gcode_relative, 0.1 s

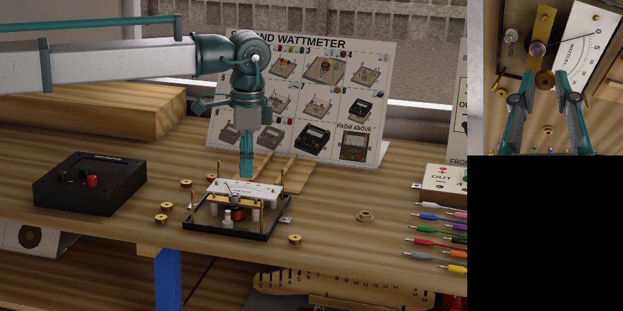R 866 442 113, -1 0 -100, -23 97 0, 24. Base. Camera 1167 -916 702, -22 90 -38, 97 24 1

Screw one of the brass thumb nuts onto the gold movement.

G91 G1 X3.7 Y-2.4 Z-7.4 A0.0 B0.0 C0.0 S12.8
